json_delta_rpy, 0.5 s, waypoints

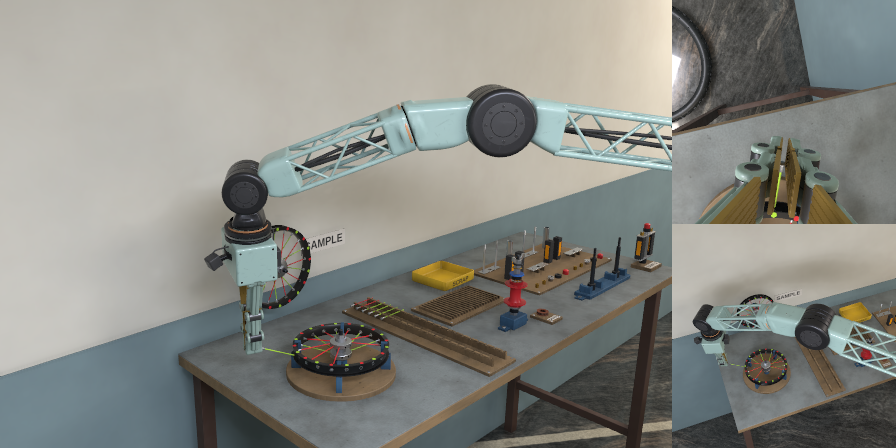R 1132 92 118, 3 -12 -99, 49 -86 12, 5. Base. Camera 802 1320 733, 12 -95 -28, -99 -12 0

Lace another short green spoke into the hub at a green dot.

{"arm": {"position": {"x": -1.1, "y": -0.6, "z": -2.3}, "rotation": {"roll": 0.2, "pitch": 0.5, "yaw": 0.0}, "grip": 0.00}, "base": {"forward": 0.0, "left": 0.1, "turn_left": 0.0}}
